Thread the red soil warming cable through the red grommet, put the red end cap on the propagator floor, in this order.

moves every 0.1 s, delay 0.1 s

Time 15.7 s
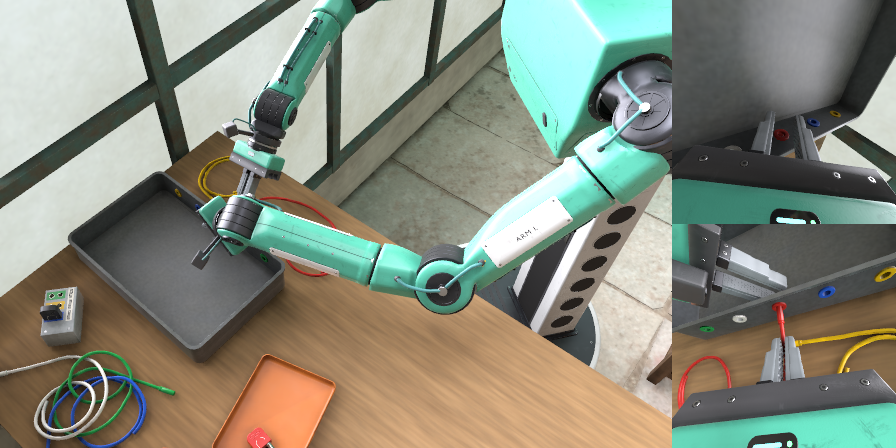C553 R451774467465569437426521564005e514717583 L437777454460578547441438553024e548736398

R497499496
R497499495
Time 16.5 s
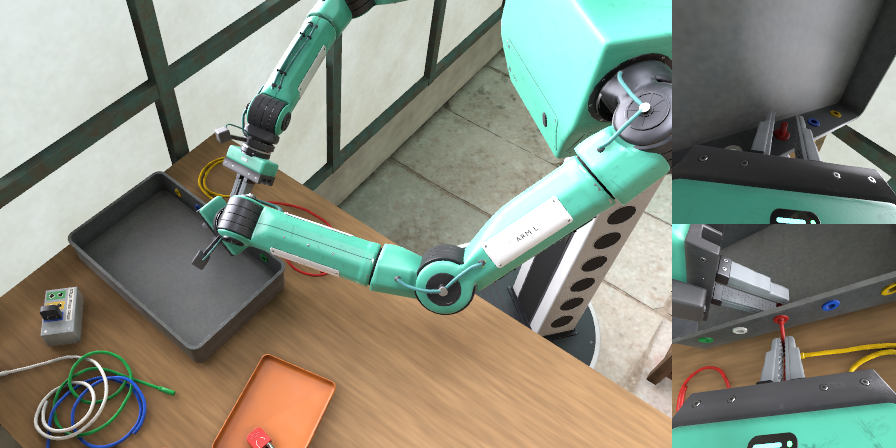C553 R448774463464569437426521564005e512717578 L437777454460579547441438553024e548736398

R498499495
R498499495
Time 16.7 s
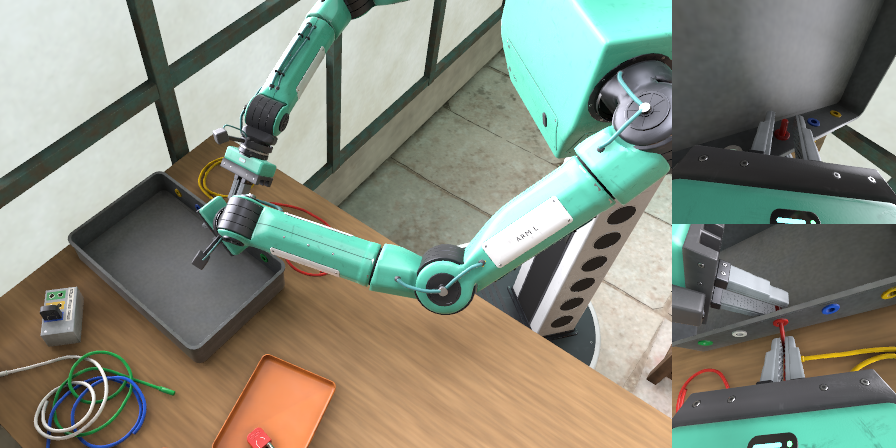C553 R447774463465569437426521564005e512717577 L437777454460579547441438553024e548736398

R498498495
R497499495
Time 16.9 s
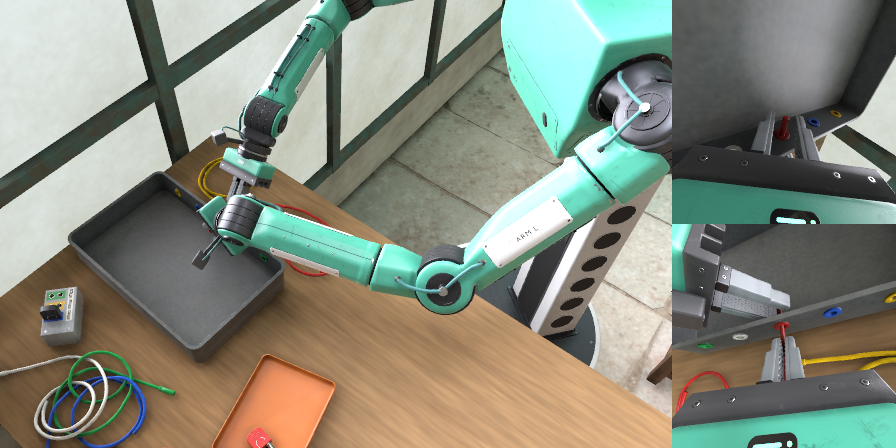C553 R446774461464569437426521564005e511717576 L437777454460579547441438553024e548736398

hold
R500499498
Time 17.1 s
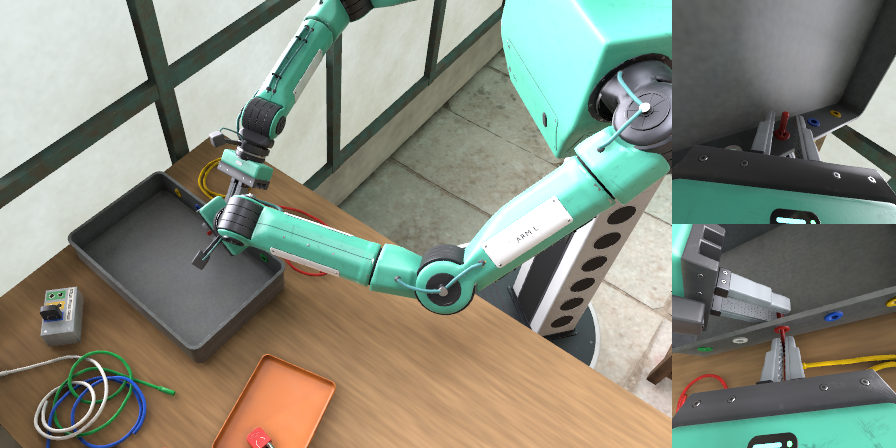C553 R445774461465569437426521564005e511717575 L437777454460578547441438553024e548736398

R501498499
hold
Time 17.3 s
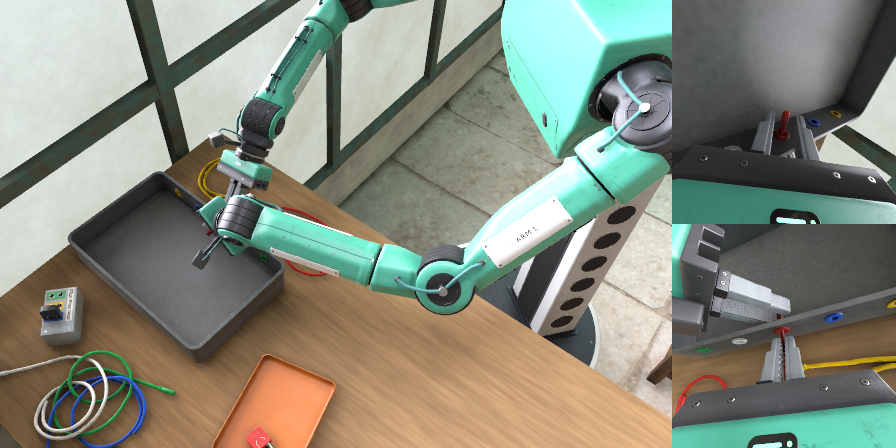C553 R445774460464569437426521564005e511717575 L437777454460578547441438553024e548736398

hold
hold
L501499500500500500476
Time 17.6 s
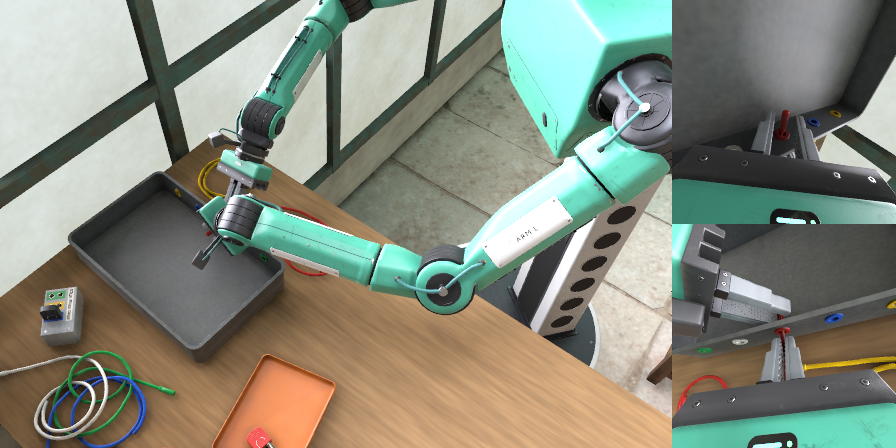C553 R445774460464569437426521564005e511717575 L437777454460578547441438553024e548736398

hold
hold
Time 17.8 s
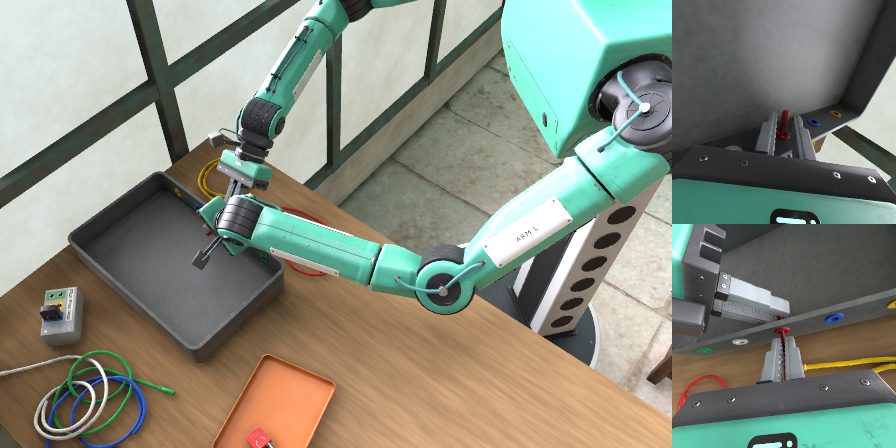C553 R445774460464569437426521564005e511717575 L437777454460579547441438553008e548736399

hold
R502499500500500500517
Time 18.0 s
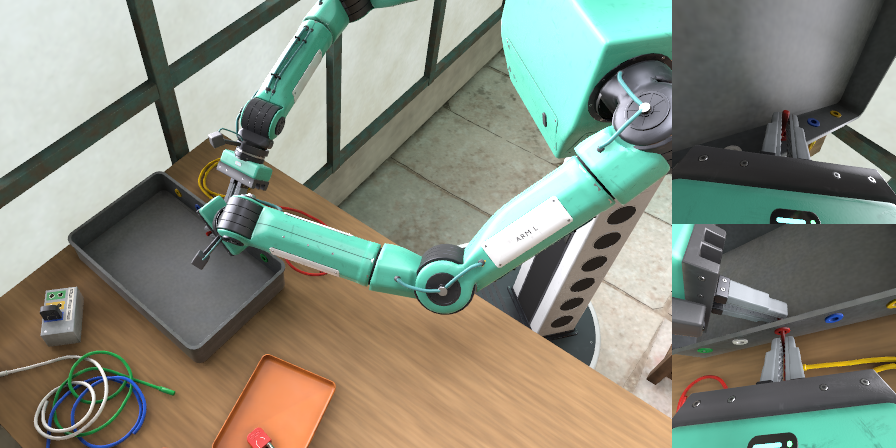C553 R445774460464569437426521564005e511717575 L437777454460579547441439553008e548736399

hold
hold
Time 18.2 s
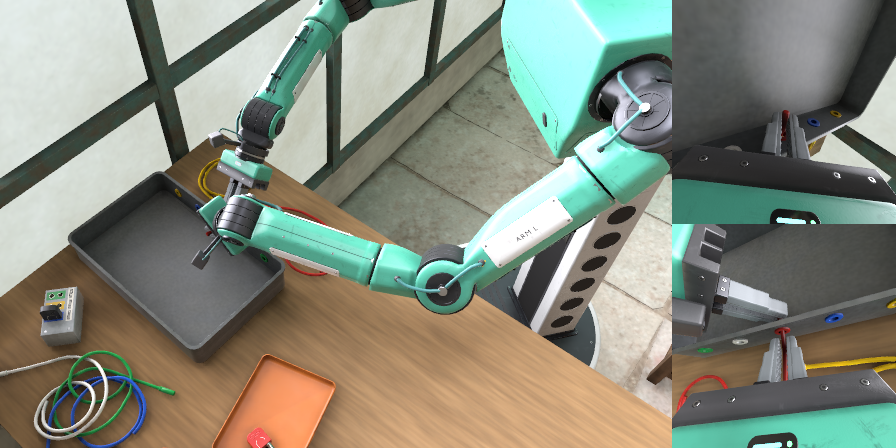C553 R445774460464569437426521564019e511717575 L437777454460579547441439553008e548736399

hold
R501497500 L500499498
R503487504 L496498493
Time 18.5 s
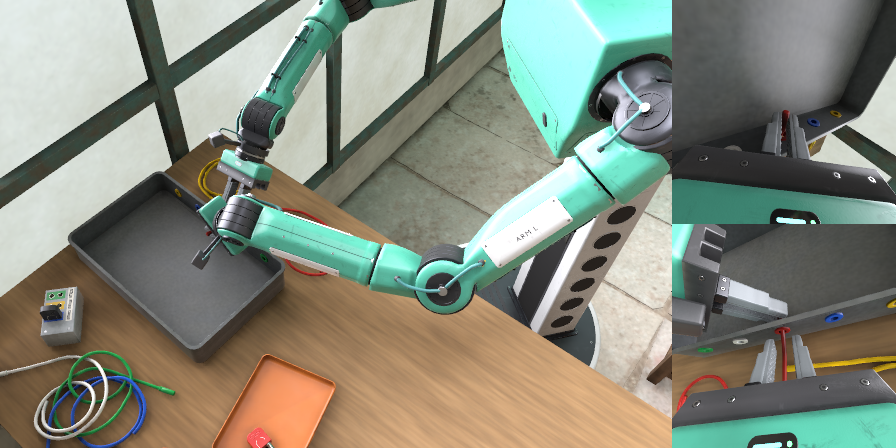C553 R445774460465569437426521564022e511717575 L437777454460579547441439553008e548736399

R505477509500500500503 L490496487499499500500
R502470511 L484492478496495501500
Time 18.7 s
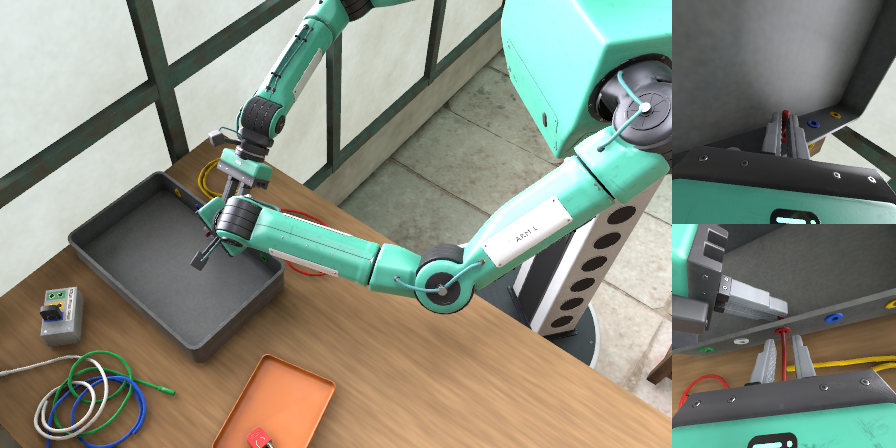C553 R446772461465569437426521564022e511716576 L436777452460579547441438553008e548736399

R497467510500500500508 L479487470492490502500
R489463509 L477484464490487502500e487482501
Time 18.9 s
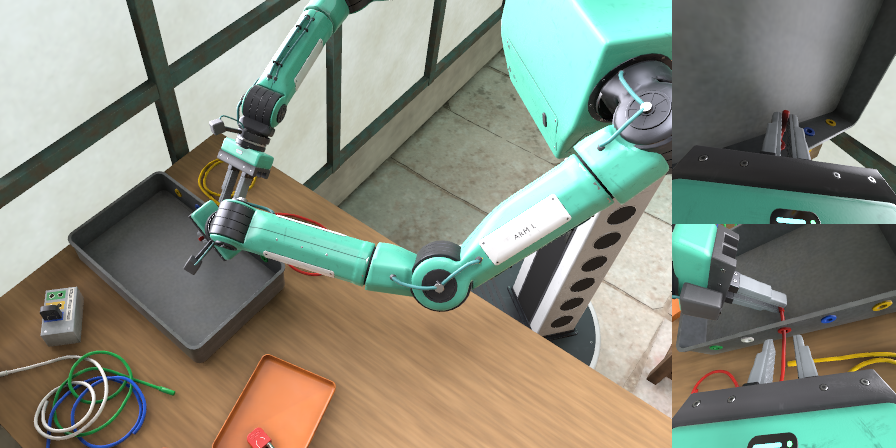C553 R446766463464569437427521564025e511713579 L433776448459579545440439552008e546733398

R483460508500500500508 L476481462489486502500
R479458508 L477480461489486502500
